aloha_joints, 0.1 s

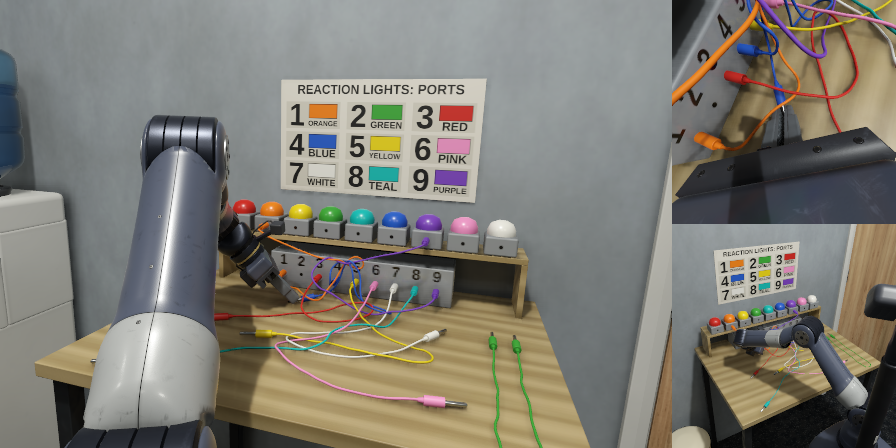R joints -25 52 58 -45 72 99, 657 118 836, 35 -58 -73, -85 -52 0, 5. Torso joints 340. Base. Camera -175 -219 1175, 94 28 -20, 29 -96 3
[-0.444, 0.903, 1.015, -0.791, 1.248, 1.735, 0.04, 0.340, 0.000, 0.000, 0.000]

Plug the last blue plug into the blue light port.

[-0.460, 0.898, 1.014, -0.787, 1.263, 1.740, 0.00, 0.340, 0.000, 0.000, 0.000]
